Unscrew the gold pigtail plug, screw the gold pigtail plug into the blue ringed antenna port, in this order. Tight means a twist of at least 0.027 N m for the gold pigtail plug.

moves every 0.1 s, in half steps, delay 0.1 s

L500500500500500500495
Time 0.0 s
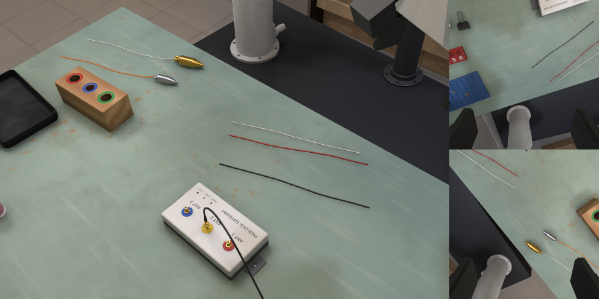C547 R468591431514599490402512486089e493553536 L538580349485599501453492588089e641560371

L489508505499508503500
L472522511495518504486
L450542521491534509500
L431558528484548514489
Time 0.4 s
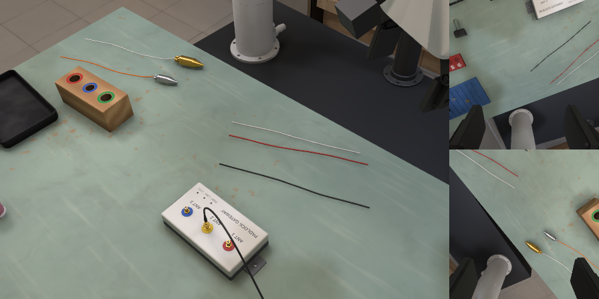C547 R468591431514599490402512486089e493553536 L535582350484599501458492591077e641560370

L421568530482556517500
L419572529480558518489e494508468
L421572529477558517500e487506468
L420572527475558518488e482502471
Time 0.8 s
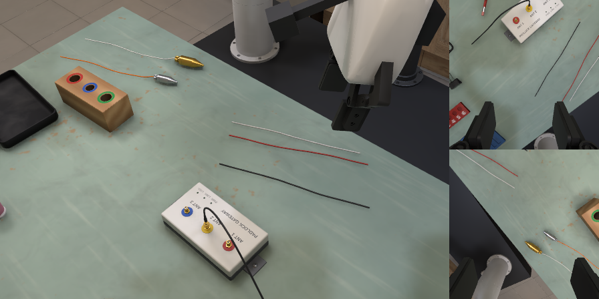C547 R468591431514599490402512486089e493553536 L519596356473596497497503600056e639560366

L422572526473558517500
L426572521473556517488
L430572520470556516500
L431572517470556516494
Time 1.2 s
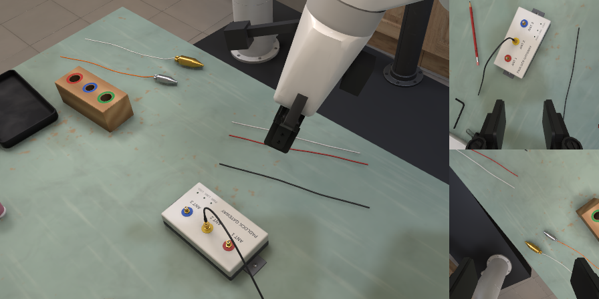C547 R468591431513599490402512486089e493553536 L504610360462592492534522591036e634560361

L441562515471548514500
L455550508476538511500e468490497
L472530506484524508500
L487514501494512505500
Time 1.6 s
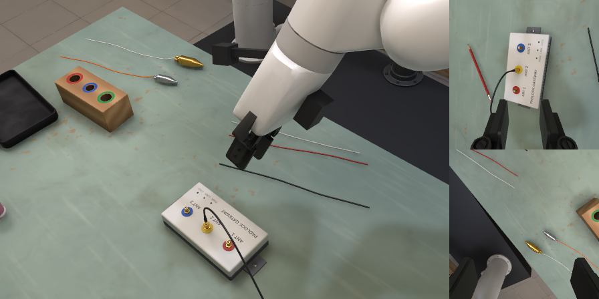C547 R468591431514599490402512486089e493553536 L493621362453588489558540572032e626557361

hold
hold
L501500497
hold
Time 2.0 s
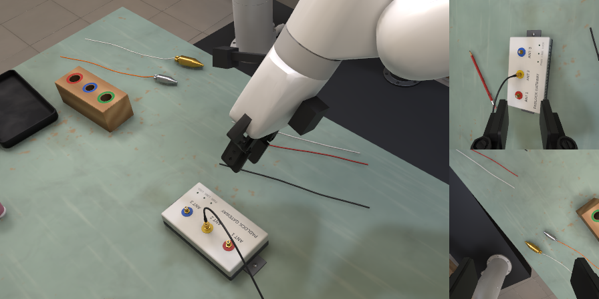C547 R468591431514599490402512486089e493553536 L492622363451587489559542569032e625557361

hold
L499500498
hold
L499500498
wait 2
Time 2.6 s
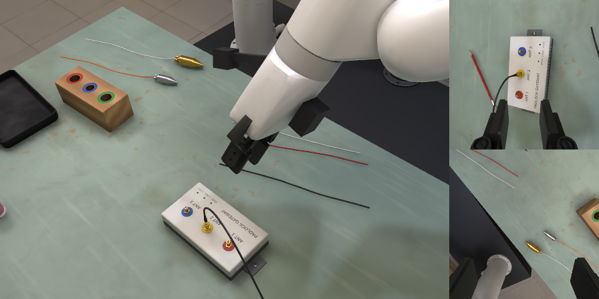C547 R468591431514599490402512486089e493553536 L492622362451587489559542569032e626557361

L486504493501500493500
L471510485503500483500
L454522477506500471500
L450530473507500463500
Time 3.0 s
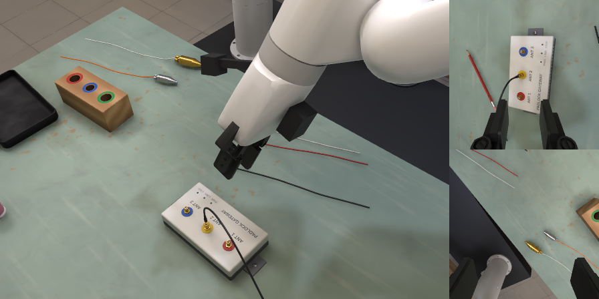C547 R468591431514599490402512486089e493553536 L488624360458590491562536570032e621555362

L456530477506502466500
L473526484505502473500e401484619
L478516486502500481500e405500660
L475516490501500484497e397522661
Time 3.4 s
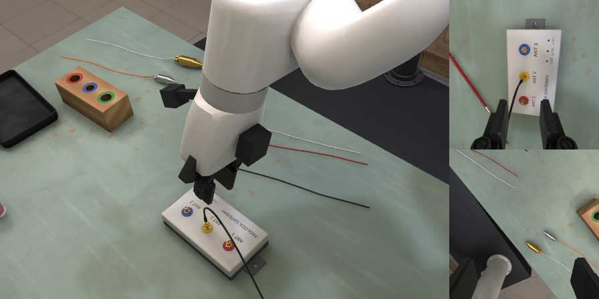C547 R469591431513599490402512486089e493553536 L481630356479598495568518571032e599551377

L472538493504500476500e380546621
L481572489509500467490e373560569
L491582495507500472500
L498576496504500485496
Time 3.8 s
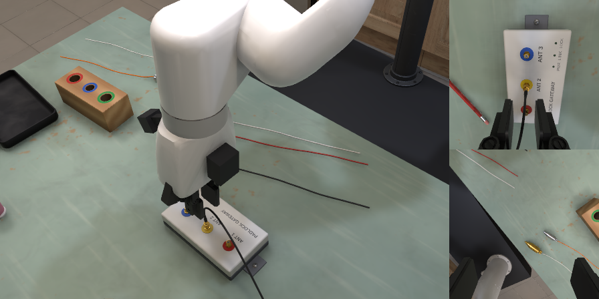C547 R468591431514599490402512486089e493553536 L476638355496600499571504570021e576558402

L503552496
L501534497
L501516502
hold
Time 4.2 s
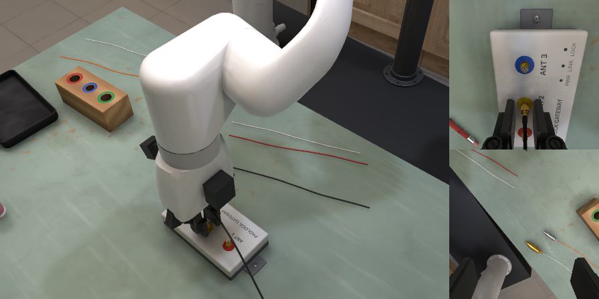C547 R468591431514599490402512486089e493553536 L476648354500600500571500571018e568563403

hold
L500498500500500500500
hold
hold
L498500501500500500482
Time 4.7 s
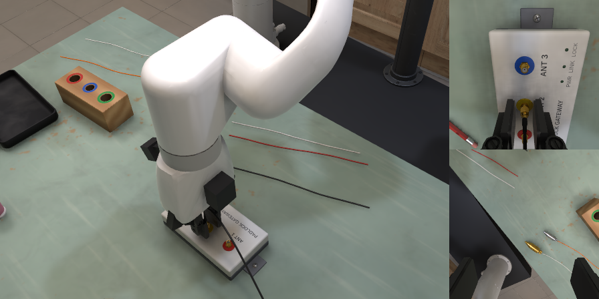C547 R468591431514599490402512486089e493553536 L477648354500600500571500571018e568563403

hold
hold
hold
hold
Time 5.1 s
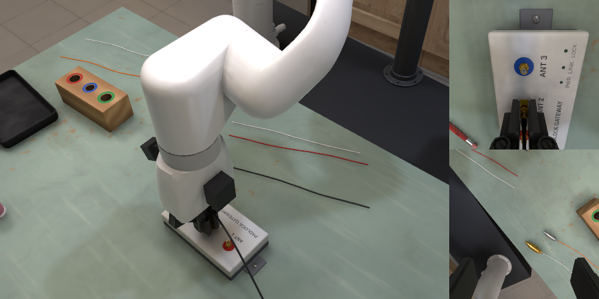C547 R468591431514599490402512486089e493553536 L477648354500600500571500571008e568563404

hold
L500500500500488500500
L500500500500466500500
L499500498500436500500e490512520
L499500498500408500500e488518530
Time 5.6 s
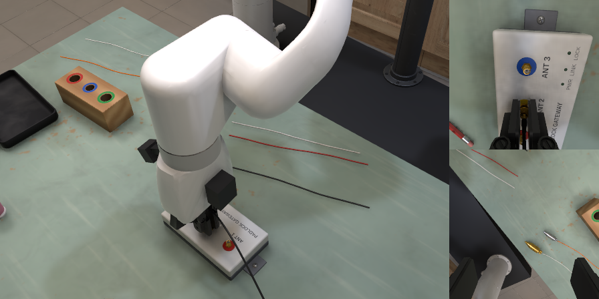C547 R468591431514599490402512486089e493553536 L477648354500600500564500577008e568563404

L499500498500402500500e488518530
L499500498498416501500
L499500498498456501510
L499500498498508501507
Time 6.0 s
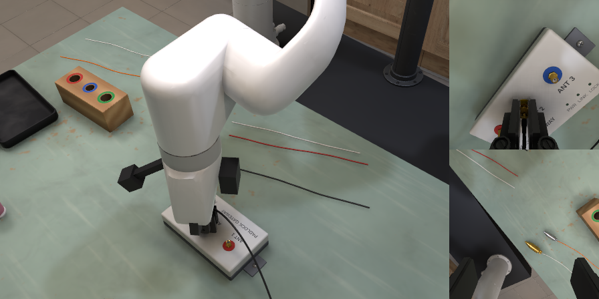C547 R468591431514599490402512486089e493553536 L477648354500600501509499600008e566566409

L499502498500558500500
L501502502500594500500e509486476
L500500500500614500500e510484473
L501500502500622500500e511484471
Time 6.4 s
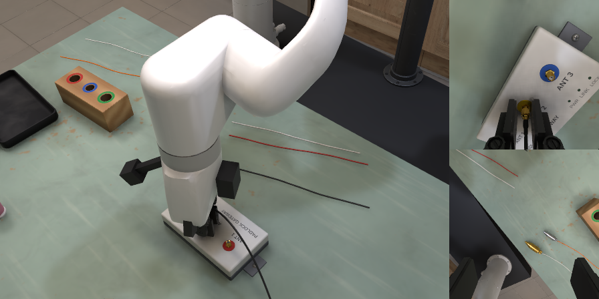C547 R468591431514599490402512486089e493553536 L476649354500600500536500593015e567565407

L500500500500622500500e511484471
L500500500500622500500e511486473
L500500500500622500500e510488473
L500500500500622500500e510490473
